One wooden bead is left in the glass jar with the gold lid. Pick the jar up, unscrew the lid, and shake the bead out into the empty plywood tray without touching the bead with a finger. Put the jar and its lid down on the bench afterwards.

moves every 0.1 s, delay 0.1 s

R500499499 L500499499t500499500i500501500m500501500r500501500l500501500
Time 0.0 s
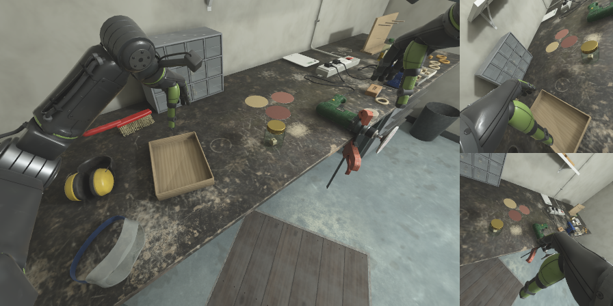C545 R581548349500600500515500599096t515488623i521606624m504606625r487607622l472604602e615543275 L464574366500600500485500401096t515512623i521394624m504394625r487393622l472396602e404567310

R498506504501501503500 L499498498500503500500t500496501i500505501m500505500r500505500l500503502
R495516511503502507500 L499497496500507500500t500495501i500507501r500505500
R493526518505504511500 L499496494500512499500t500493501i500506501m500505500r500505500
R492533523507505514500 L498496493500515498500t500497501i500501500m500501500r500505500l500504502
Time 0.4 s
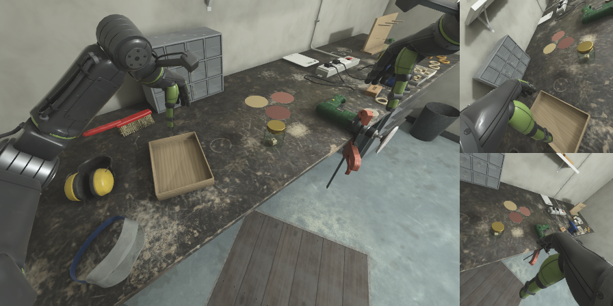C545 R580553353494600503517499599096t515488623i521606624m504606625r487607622l472604602e616545275 L464573365500600500479500402093t515507624i521401625m504398625r488398622l472398604e404567309

R491536524507506516500 L497496493500516496500t500493501i500503500m500502500
R491536524507506517500 L498496493500517495500t499500500i500499500m500501500r500502500
R491535523508505517500 L497496493501517495500t500495500i500502500m500502500
R491535522508505517500 L497496493501517494500t500490501i500505501m500503500
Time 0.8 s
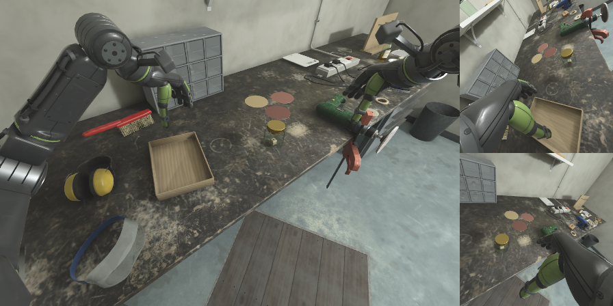C545 R575568364471595514526494596096t515488623i521606624m504606625r487607622l472604602e617557274 L464572362506600500455502411086t515503625i521402626m504400625r488402622l472402605e399569306

R492534520508506517500 L497496494501517493500t501488501i500507501m500504500
R492533520508506517500 L498497495501517493500t500505499i500498500m500501500
R492532519508506516500 L498498495502517492500
R491530517507506516500 L498498495502516491500
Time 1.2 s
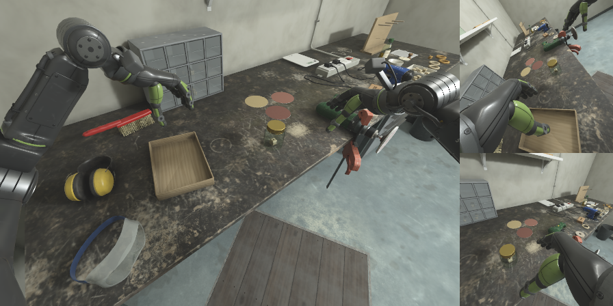C545 R571583374450583527536491593096t515488623i521606624m504606625r487607622l472604602e617569272 L463571360515599499435510425078t515498625i521405626m504403625r488402622l472402606e396571303

R492529516507506516500 L498498495503516491500
R492528515507505516500 L498498495503516490500
R492527514508505516500 L498498495503516490500
R493525512508506516500 L498498496504515490500
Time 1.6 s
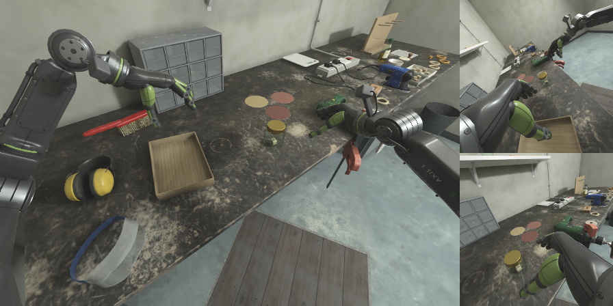C545 R566595381435566539545491589096t515488623i521606624m504606625r487607622l472604602e614580270 L463570358529596498421523443085t515503624i521403626m504403625r488402622l472402606e394575300

R493524512507506516500 L499499497505515490500
R493523511507505516500 L500500496505515490500
R492523510507505515500 L500500496506515490500
R493523509507506515500 L499500496506515490500
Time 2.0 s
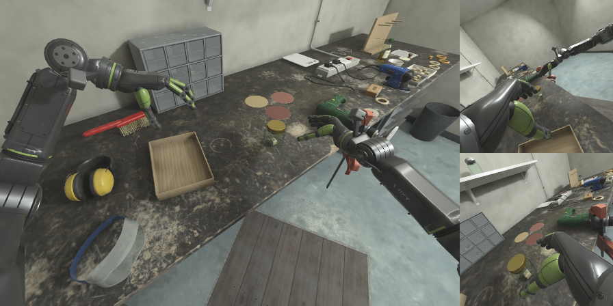C545 R563605387426544550553494584096t515488623i521606624m504606625r487607622l472604602e608592269 L463570357542591497415538464085t515503624i521403626m504403625r488402622l472402606e395580298

R493522508507506516500 L500500497507514491500
R493522507507506517500 L500501497508514491500
R493520507505505513500 L501501497508514491500
R493518506503503506500 L501501497508514492500
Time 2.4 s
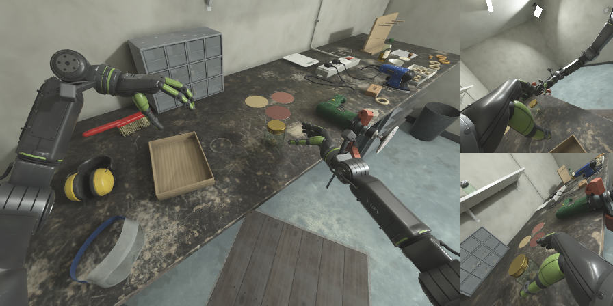C545 R560615391423521560561500579096t515488623i521606624m504606625r487607622l472604602e598603269 L463570356554584496416553488085t515503624i521403626m504403625r488402622l472402606e398584299

R495511504 L501501498507511494500
hold
R500499499500500500500
hold
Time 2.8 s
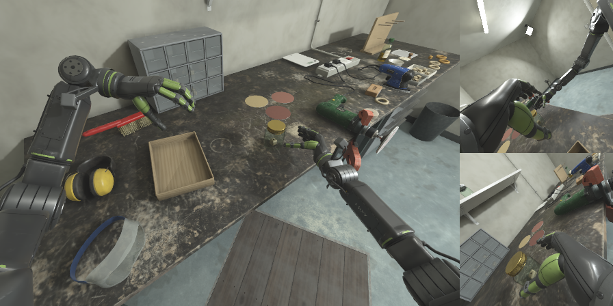C545 R558619393423518561562500578096t515488623i521606624m504606625r487607622l472604602e593606270 L464571356560580496420560502085t515503624i521403626m504403625r488402622l472402606e402587301

hold
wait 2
L501498498
R500498498
hold
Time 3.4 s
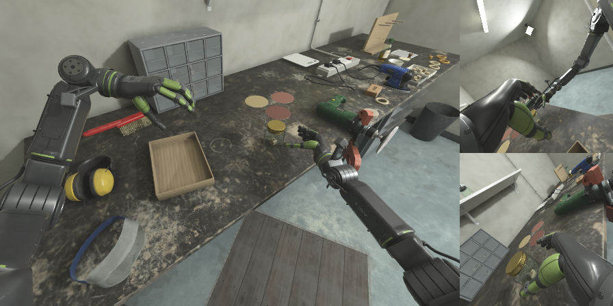C545 R558619393423518561562500578096t515488623i521606624m504606625r487607622l472604602e594606270 L464571356559580496420559502085t515503624i521403626m504403625r488402622l472402606e402586301

hold
R499500500
R493505505
R486510511
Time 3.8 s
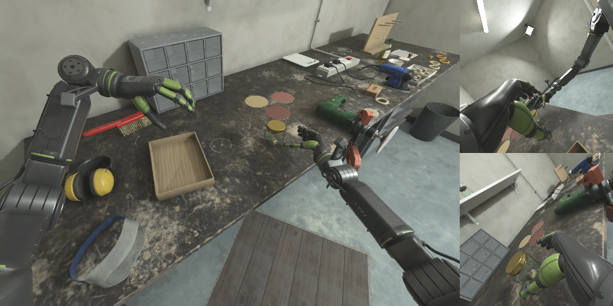C545 R557619394423518561562500578096t515488623i521606624m504606625r487607622l472604602e593606270 L464571356559580496420559502085t515503624i521403626m504403625r488402622l472402606e402586301

R479513516
R476513518
R476510518
R479507516
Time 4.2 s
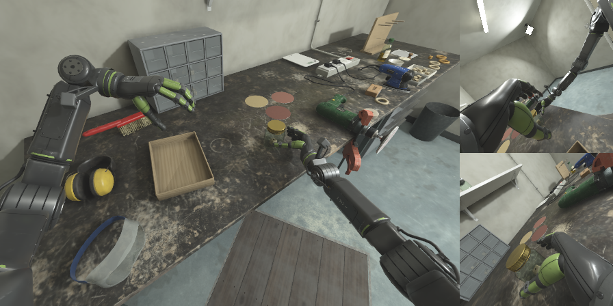C545 R548625401423518561562500578096t515488623i521606624m504606625r487607622l472604602e586604278 L464571356559580496420559502085t515503624i521403626m504403625r488402622l472402606e402586301

R483503513
R486501510
R492500505
R498499501
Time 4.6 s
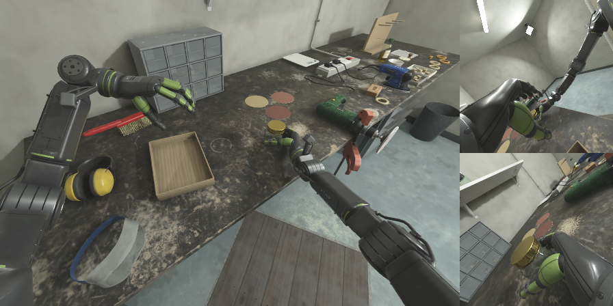C545 R541627406423517561562500578096t515488623i521606624m504606625r487607622l472604602e577601286 L464571356559580496420559502085t515503624i521403626m504403625r488402622l472402606e402586300

hold
L501498498
hold
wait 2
R500499497
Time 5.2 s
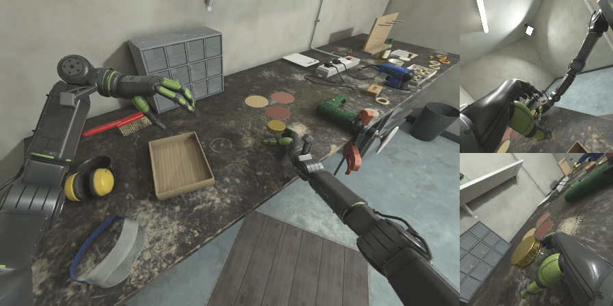C545 R541627407423518561562500578096t515488623i521606624m504606625r487607622l472604602e576600287 L464571355559580496420559502085t515503624i521403626m504403625r488402622l472402606e402586300

hold
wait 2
Rt500505501i500495501m500495500r500495500l500497502
hold
Rt500505501i500493501m500495500r500495500l500497502
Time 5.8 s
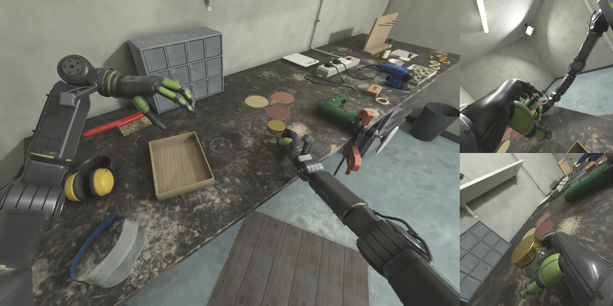C545 R541627406423518561562500578096t515489623i521604625m504605625r488605622l472604603e576600286 L464571355559580496420559502085t515503624i521403626m504403625r488402622l472402606e402586300

Rt500506500i500494500m500495500r500495500l500496502
Rt500506500i500495500m500495500r500495500
Rt500505500i500496500m500495500r500495500l500497501
Rt500505500i500495500m500495500r500495500
